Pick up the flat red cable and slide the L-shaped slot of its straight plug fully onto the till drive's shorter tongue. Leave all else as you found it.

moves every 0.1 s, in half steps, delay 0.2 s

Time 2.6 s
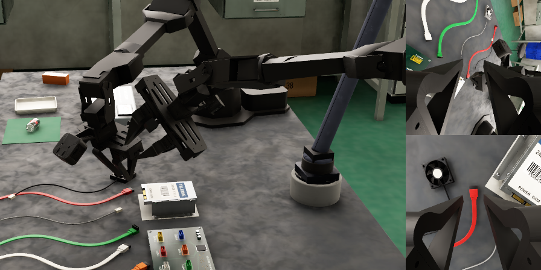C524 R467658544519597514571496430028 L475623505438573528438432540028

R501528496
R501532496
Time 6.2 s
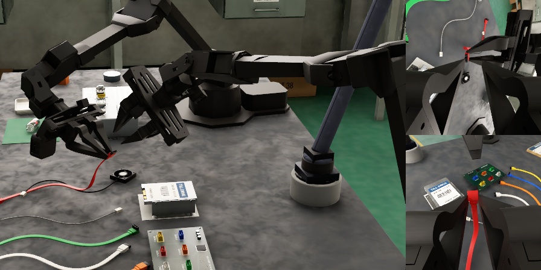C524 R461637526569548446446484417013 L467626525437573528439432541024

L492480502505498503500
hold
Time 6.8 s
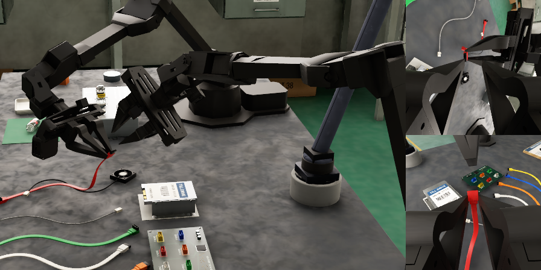C524 R461637526569546445445485418013 L466627525437573528439432541024

hold
hold
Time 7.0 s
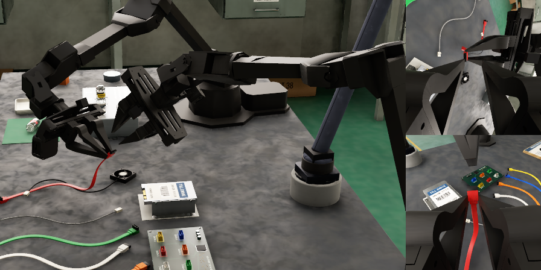C524 R461637526569546445445485418013 L466627525437573528439432541024

L494492500
L494506501506500500500
L492522502508500498500
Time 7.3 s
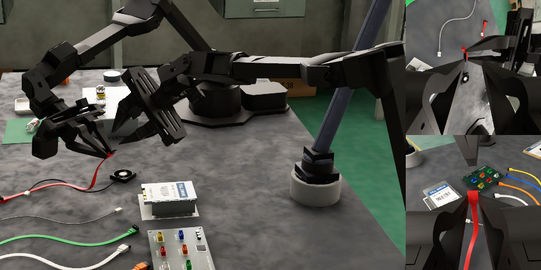C524 R461637526569546445445485418013 L466627525437573528439432541024

L490532502508498498500
L483524504508498500500
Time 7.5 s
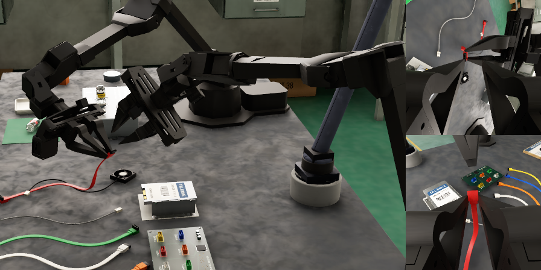C524 R461637526569546445445485418013 L466627526437572529439431540024

L479510507509498502500
L479500507
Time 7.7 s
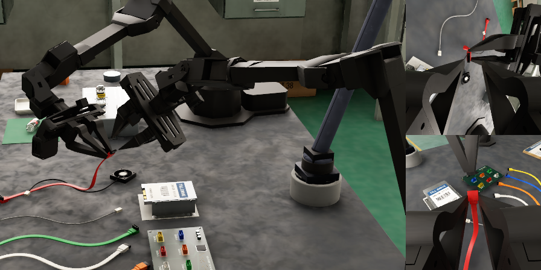C524 R461637526569546445445485418013 L466631526438573530438432539024

L481492507
hold
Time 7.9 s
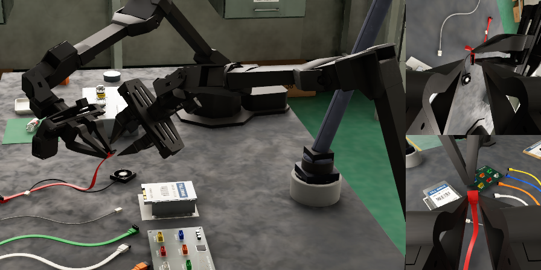C524 R461637526569546445445485418013 L465633526439573531438432538024

hold
hold
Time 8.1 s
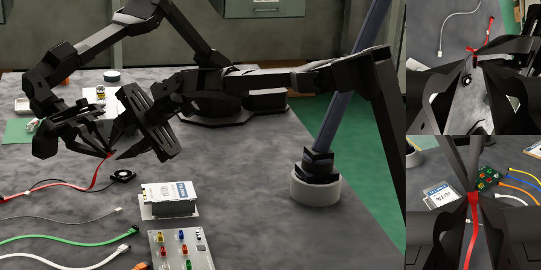C524 R461637526569546445445485418013 L464635526439573531437432537024

hold
L491478504505500505476
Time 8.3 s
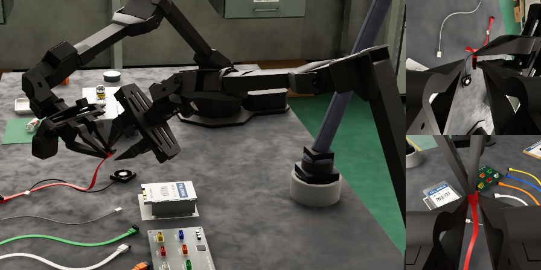C524 R461637526569546445445485418013 L464635527439573531437432537024

hold
L491478504
hold
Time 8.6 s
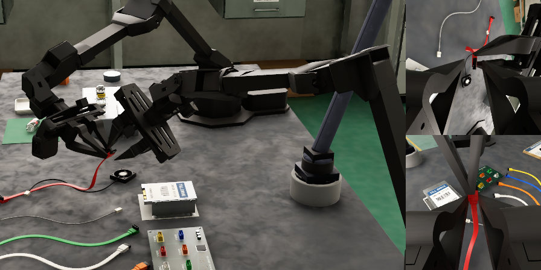C524 R461637526569546445445485418013 L463635527439573531437432537022

hold
hold
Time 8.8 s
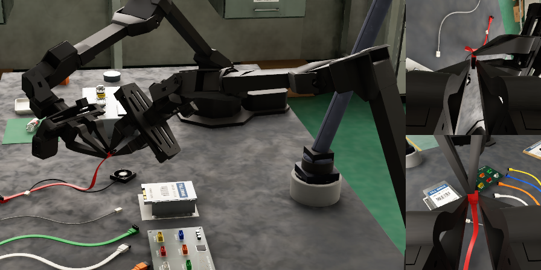C524 R461637526569546445445485418013 L463635527439573531437431537006

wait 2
R498456499493502504517
hold
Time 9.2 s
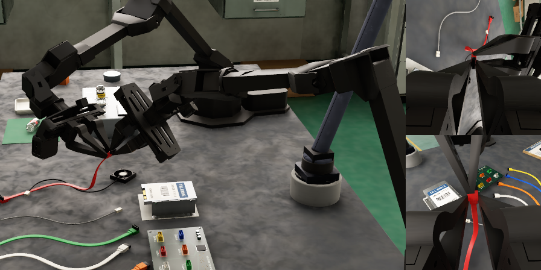C524 R461637526569546445445485418013 L463635527439573531437431537005

hold
hold
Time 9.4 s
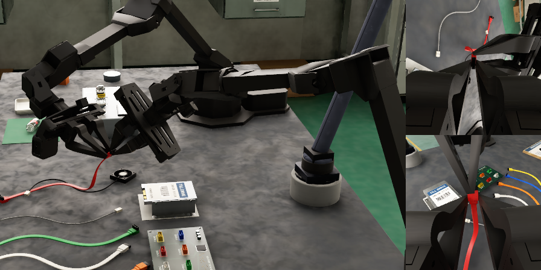C524 R461637526569546445445485418019 L463635527439573531437431537005

L492478502505498503500
R500460498491500506500 L492478502512488499500
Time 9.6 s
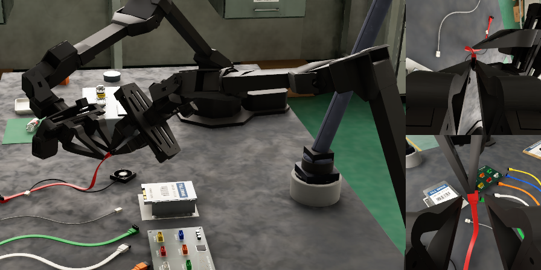C524 R461637526569546445444485418030 L463635527439573531437431537005

R503462497 L492478502523476494500
R506464499 L492478502540456486500
R506466499493500506500 L492478502555440480500
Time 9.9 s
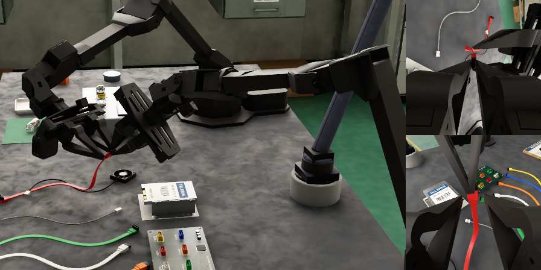C524 R461637526569546445444485418030 L463635527439573531437431535005

R506462499 L492478502567426472500
R506462500 L495478503576416468500
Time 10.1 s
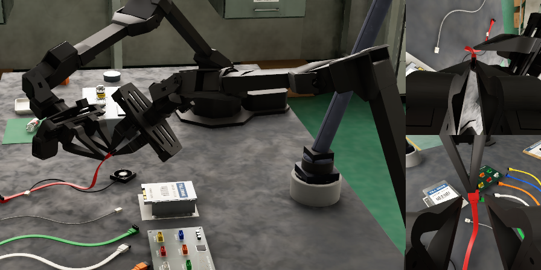C524 R461637526569547445445485418030 L463635527439573531430432522005

R506460500494500508500 L495478503580412467500
R506460500 L495478503582410465500
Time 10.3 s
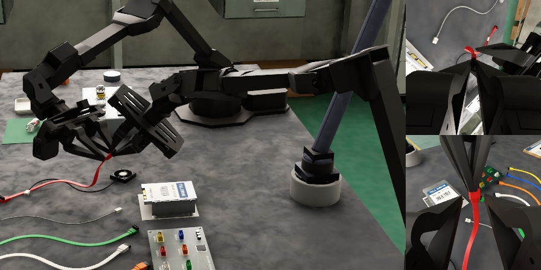C524 R461638526569547445444485418030 L463635527438573531423437494005

R508460500 L495478503582410465500
R508462500 L495478503582410465500
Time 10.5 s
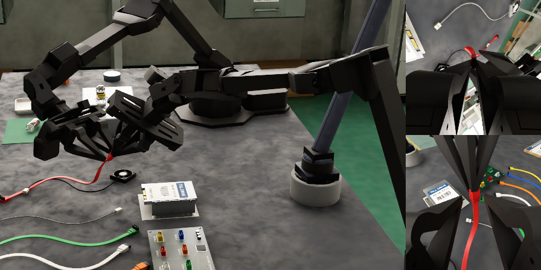C524 R462638527569547445444485418030 L463635527438573531422451461005

R508462500493502506500 L495478503582408465500
L495478503582408465500
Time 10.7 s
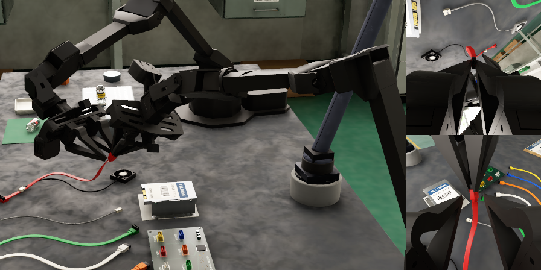C524 R462638527568547445444485418030 L463635527439573531432472432005

R506460499 L493478504582410465500
R506460500 L493478504582410467500
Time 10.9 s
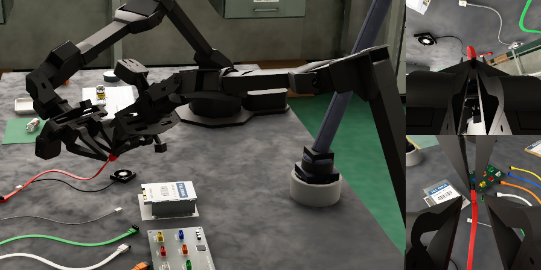C524 R462638527568548445444485418030 L463635527439573531452497412005

L493478504582410467500
R506460499493500506500 L493478504582410467500
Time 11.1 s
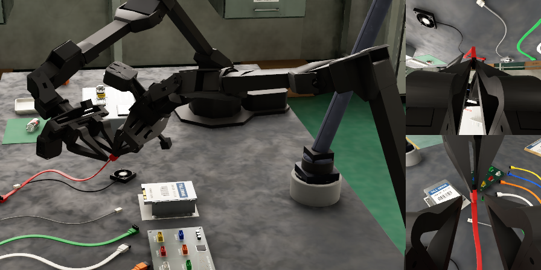C524 R463638527568548444444485419030 L463635527439573531479523405005

R506462499 L493478504576416468500
L494478501569424472500
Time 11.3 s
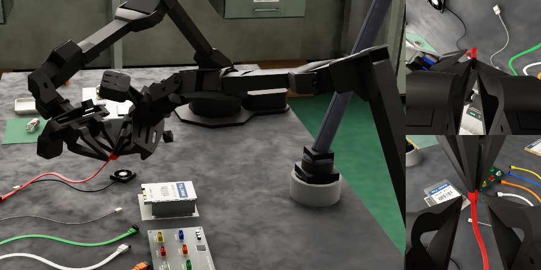C524 R463638528568548444444485419030 L463635527439573531509545411005

L494478501556440477500
R505460497491500506500 L494478501542456485500
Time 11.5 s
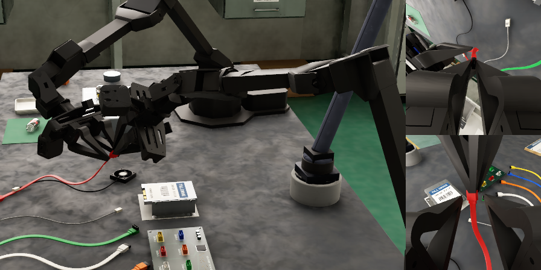C524 R463638528568548444444485419030 L463635527438573531536561429005

R503460497 L494478501525474494500
hold
